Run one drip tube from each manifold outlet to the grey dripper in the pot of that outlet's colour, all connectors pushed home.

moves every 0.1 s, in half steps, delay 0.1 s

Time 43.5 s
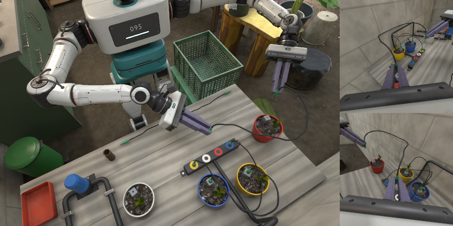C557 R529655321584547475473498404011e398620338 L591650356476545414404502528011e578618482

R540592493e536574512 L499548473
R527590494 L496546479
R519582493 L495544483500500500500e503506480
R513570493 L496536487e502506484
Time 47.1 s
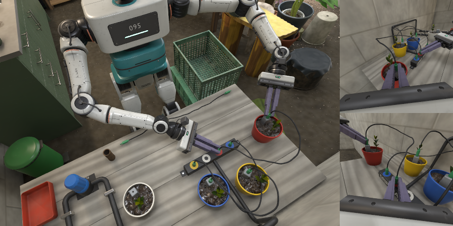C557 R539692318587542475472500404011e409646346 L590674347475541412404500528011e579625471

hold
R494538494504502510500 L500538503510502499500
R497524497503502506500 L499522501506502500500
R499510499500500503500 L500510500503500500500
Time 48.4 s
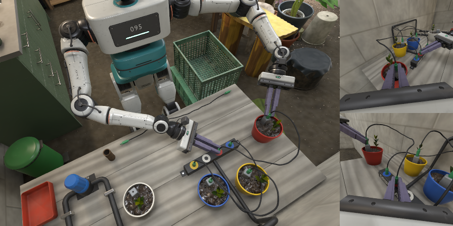C557 R539692318587542475472500404011e408646346 L590674347475542413404500528011e579625472

hold
hold
R499504499500500500500
hold
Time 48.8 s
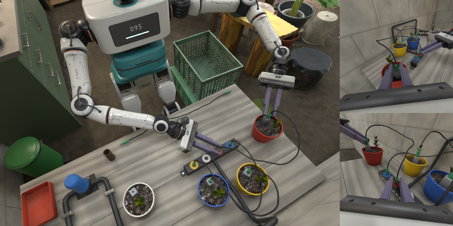C557 R539692318587542475473500404023e408646346 L590674347475542413404500528023e579625472

hold
hold
hold
R499504499 L499502501
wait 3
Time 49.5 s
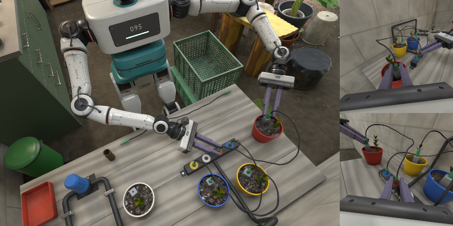C557 R539692318587542475473500404023e408647346 L590674347475542413404500528023e579625473

R487494504 L503496509
R471484508500500500507 L504488521500500500507
R449474513500498503500 L502476537501502499500
R433468517498496507500 L496470548506504494500
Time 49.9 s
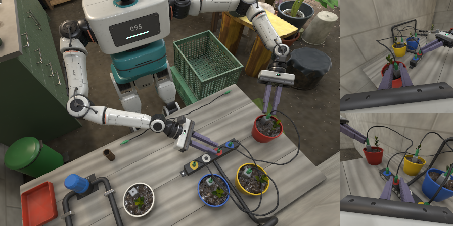C557 R533689319587543475473499404030e401646344 L591671352475542413404500528023e578623477

R430470517498492518500e447424470 L487472548514508489500
R435476515498490527500e467390468 L482478545523510484500
R440482513496488531500e481386477 L481486541527512480500
R442488511498488532500e488392487 L479492536529512478500
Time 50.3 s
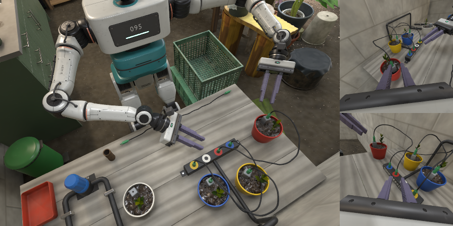C557 R518683323580556480480493402030e391627339 L587666362475558422407507535030e577618484

R443488510498488532500 L476494533528512477500
R445490508496488534500 L472498532526512478500
R445492511496486534500 L472500532527512480500
R445492511498486532500 L472500529527512480500
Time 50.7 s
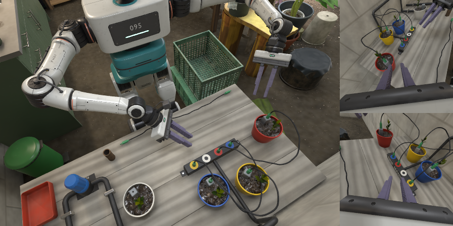C557 R506681325566574485492487401030e390609338 L582665369480576438412514545030e577616484

R445492511498488532500 L470504529527512480500
R445494511498488532500 L470508529527512480500
R443496513498488532500 L470508529526512478500
R443498513496488531500e505466509 L468510527526512478500
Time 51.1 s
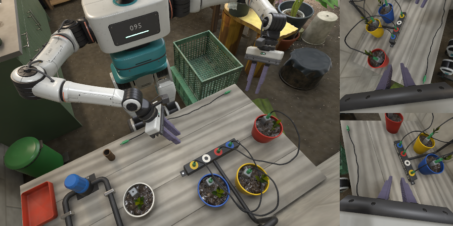C557 R493680327548587488504484401030e389601339 L575666376489589456419518556030e578615480

R445498511496488531500 L470514526527512480500e504496463
R445498511498488532500 L471516528527512480500e504488458
R445498511498488532500 L471516528527512480500
R443502510496488531500 L474518528527512480500
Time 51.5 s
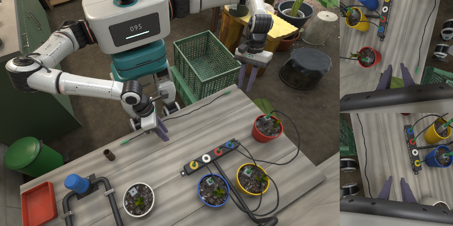C557 R481679330527596489517484403030e390595341 L569670382501597476427518566030e579614472

R443502510496488531500 L475520526527512480500
R443504510498488532500 L472522526527512480500
R445506511498490532500 L474524525527512480500
R443506510496490531500 L477526525528512477500
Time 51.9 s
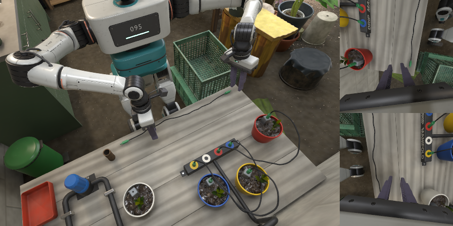C557 R468680332505599488529487405030e393591342 L563674387516599495436514576030e579613460

R445508511496488531500 L478526526526512478500
R443510510496488531500 L481526526527512480500
R446512510496488531500 L482530525527512480500
R445516508498488532500 L484532524527510480500e483492433
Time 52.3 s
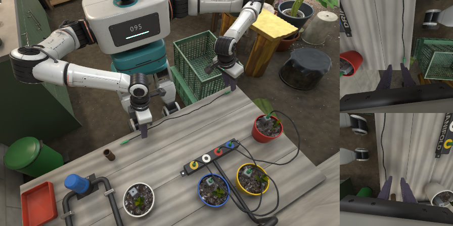C557 R456682334483597485540493409030e397590343 L559680393533594513446507584030e578613447

R439522508496488531500 L487538527525510479500e481484436
R435530507496490528500 L489542527522510482500e480482444
R442536506498494518500 L495544527514508489500e484488463
R450538503 L504540521507502496500e495494489
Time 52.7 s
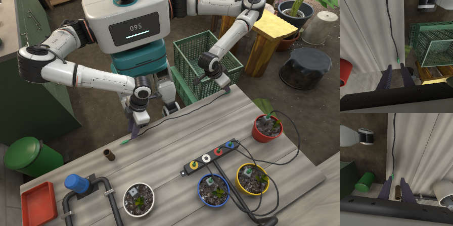C557 R443688336465592481548500412030e400591343 L557689399546585525452500588030e574610435

R466532499e485508495 L505530514
R480526499 L505520509500500500500
R493514498 L504512504
hold
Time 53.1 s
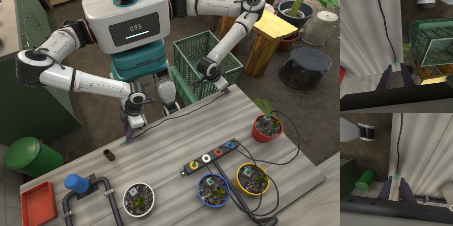C557 R437694336465592481548500412030e397593342 L558694401547585526452500588030e574610435

hold
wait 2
R501498499
R503498500 L500498497
R503498500
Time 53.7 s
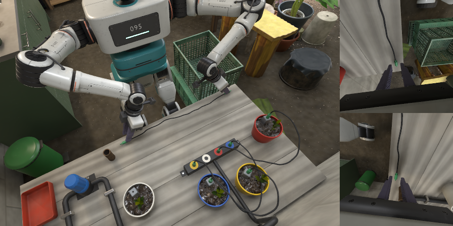C557 R438694336465592481548500412030e397592342 L558694401546585525452500588030e574610435

hold
hold
R497506500500500500493 L504506502500500500493
R494514497 L507512504
R492522497 L511520506
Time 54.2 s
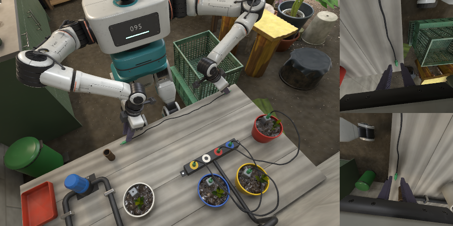C557 R437694335465592481548500412030e397593342 L558695401546585525452500588030e574611436

R490528495499498501500 L514526506
R487528495 L514526506
R490526495e493526493 L513522507
R493520496e487528493 L510518507
